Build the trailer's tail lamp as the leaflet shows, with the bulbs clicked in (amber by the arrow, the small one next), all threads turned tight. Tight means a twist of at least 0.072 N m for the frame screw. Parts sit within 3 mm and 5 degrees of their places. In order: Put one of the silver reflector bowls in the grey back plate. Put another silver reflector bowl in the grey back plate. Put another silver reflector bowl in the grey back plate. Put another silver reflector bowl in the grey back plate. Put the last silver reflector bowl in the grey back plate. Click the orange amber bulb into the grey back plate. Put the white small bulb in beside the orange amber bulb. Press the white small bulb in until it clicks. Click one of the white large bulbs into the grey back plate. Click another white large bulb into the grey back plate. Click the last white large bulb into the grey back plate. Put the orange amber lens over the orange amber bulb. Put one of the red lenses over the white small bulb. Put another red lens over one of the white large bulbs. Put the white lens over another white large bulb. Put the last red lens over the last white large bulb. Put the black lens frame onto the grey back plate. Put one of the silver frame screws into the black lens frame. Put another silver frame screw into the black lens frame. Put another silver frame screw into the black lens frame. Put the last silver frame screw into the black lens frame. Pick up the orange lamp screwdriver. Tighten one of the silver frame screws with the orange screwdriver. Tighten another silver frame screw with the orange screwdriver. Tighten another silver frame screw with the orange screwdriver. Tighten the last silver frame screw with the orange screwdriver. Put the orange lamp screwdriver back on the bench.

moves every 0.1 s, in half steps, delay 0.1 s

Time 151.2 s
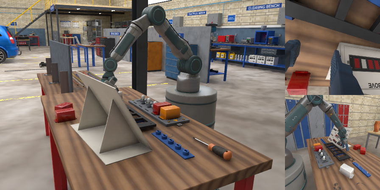C515 R445610542483593468549480415069e514483599

R515496481
R513496483
R511498486
R512498488
R508498490
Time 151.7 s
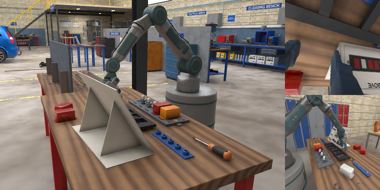C515 R447609538483593468549480415069e516483597

hold
R504498499
hold
R502496502
hold
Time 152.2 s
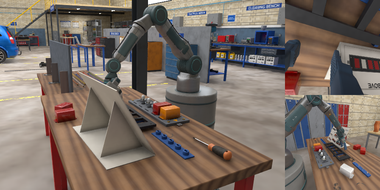C515 R448610537483593468549480415069e516483596

R494494513
R484490532
R464476554502500500500
R444460568504500501500
R429448575509498502500
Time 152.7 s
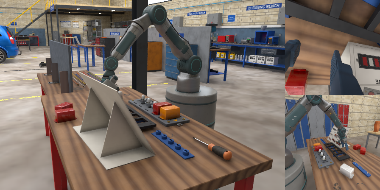C515 R443607544483594469550480415069e515482599

R423444574511498502500
R415444565513498502500
R404450551513500504500
R397462526515500503500
R391478495515500503500
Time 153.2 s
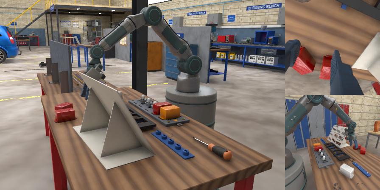C515 R422594559482596477551489415069e510483607

R392492468513498504500
R396502447511498504500
R417506428511498504500
R448508408509500502500
R483508399505500503500
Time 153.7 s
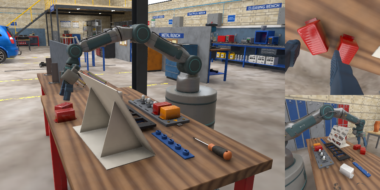C515 R396593548482598488552499415069e494507598

R510506406
R524504426
R524502446
R516502466
R510500486
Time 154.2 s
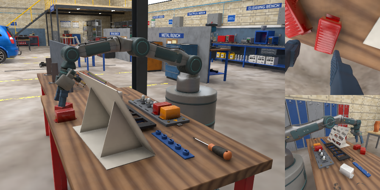C515 R398595529480597489552501415069e492526585

hold
hold
hold
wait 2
R505498503
hold
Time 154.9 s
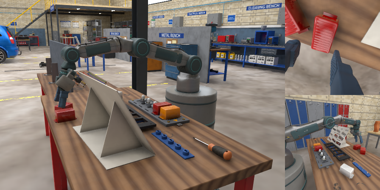C515 R398595528480597489552501415069e492526585

hold
hold
R503516507
R502536510
R502550508
R503548504
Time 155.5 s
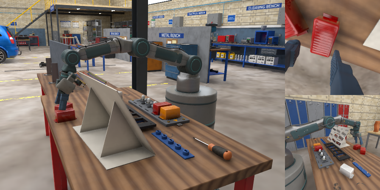C515 R398601529481597489552501415069e492527585

R503536506
R502520508
R500508508
hold
hold
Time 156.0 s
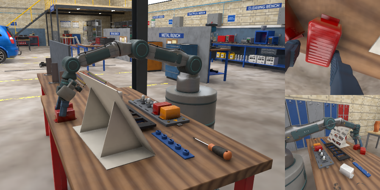C515 R398607530480597489552501415069e491528586

hold
R504496501500500500478
hold
hold
hold
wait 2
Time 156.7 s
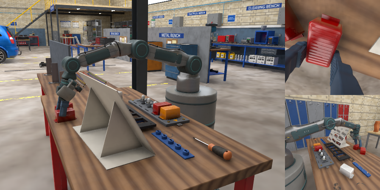C515 R398607530481597489552501415054e491528586

R503494504
R503474504
R502446508
R498414523
R494402544
R490418577
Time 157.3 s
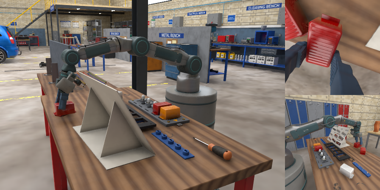C515 R397593534480597489552501415054e492521589

R495448603
R518470613
R551480604500502500500
R586486585
R606490565502504500500
